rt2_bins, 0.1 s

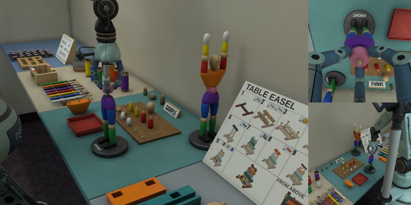R 371 -3 235, -1 0 -100, 12 99 0, 32, tips 0 -25 146, 20 12 146, -21 12 146. Base. Camera 318 -963 593, 20 90 -40, 98 -20 2

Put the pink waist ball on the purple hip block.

0 128 128 127 128 128 128 224 128 128 128 128 128 128 128 128 128 128 128 128
